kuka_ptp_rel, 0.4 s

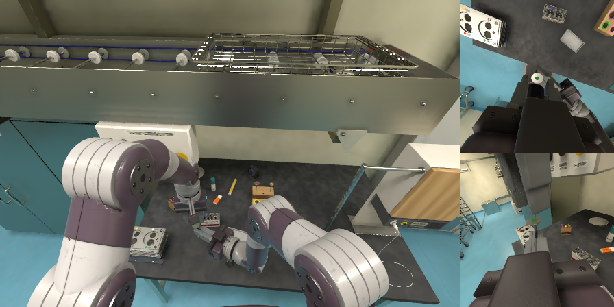R joints -20 23 84 73 -35 -83 0, 411 71 261, 57 81 -13, 82 -58 0, 4. L joints -17 24 11 108 0 37 17, 418 78 333, 0 0 -100, 0 -100 0, 37. Torso joints 773. Base. Camera 26 -8 957, 75 -7 -66, -9 -100 0

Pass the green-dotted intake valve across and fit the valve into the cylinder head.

R: GRIP(0.0)
L: PTP_REL {A1 -0.20, A2 1.80, A3 1.97, A4 0.41, A5 -0.21, A6 -4.55, A7 0.88}
